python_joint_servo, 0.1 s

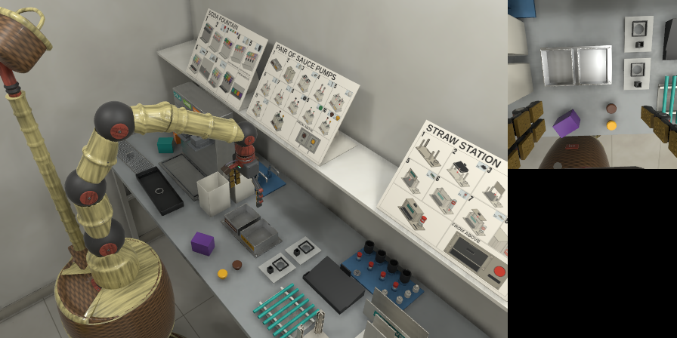R joints 13 0 24 96 0 61 -13, 528 -110 285, 0 0 -100, 0 -100 0, 132. Torso joints 238. Base. Camera -140 -1034 1398, 46 60 -65, 79 -62 -2
arm.servo_j([0.220, -0.007, 0.414, 1.675, 0.000, 1.057, -0.220])
arm.gripper.move(0.132)
torso.move(0.238)
base.move(0.000, 0.000, 0.000)

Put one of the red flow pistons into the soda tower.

arm.servo_j([0.220, -0.008, 0.414, 1.674, 0.000, 1.060, -0.219])
torso.move(0.215)
